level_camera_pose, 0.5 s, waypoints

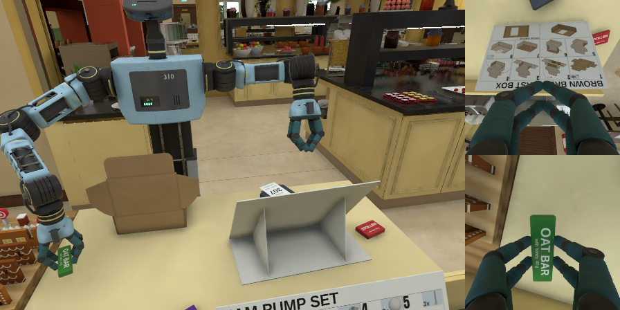R -493 596 585, -3 100 -5, 86 5 51, 28, tips 18 -22 130, 19 23 131, -19 22 130, -19 -22 131. L 201 333 730, 5 94 -34, 99 1 16, 0, tips 18 7 131, 19 -6 130, -19 -6 130, -19 7 131. Base. Camera 1491, -1 44 90, 100 3 0
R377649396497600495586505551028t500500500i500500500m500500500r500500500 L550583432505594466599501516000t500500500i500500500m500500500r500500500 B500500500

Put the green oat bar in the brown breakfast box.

R374622401497598479541521589013t500512496i500481493m500482494r500517494 Lt500498499i500503499m500503499r500496498
